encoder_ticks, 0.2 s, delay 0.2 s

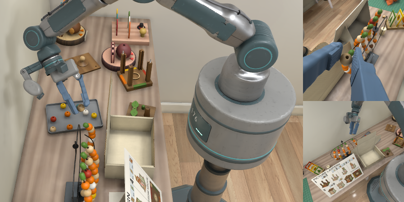R joints 21 57 77 34 86 57, 580 -64 350, -28 71 -64, 94 9 -32, 23. Torso joints 426. Base. Camera 734 757 1218, -32 -64 -70, -93 35 10
2289,2695,2918,2437,3028,2695,23,426,0,0,2048

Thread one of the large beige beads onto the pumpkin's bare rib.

2200,2754,2840,2434,3077,2785,0,426,0,0,2048
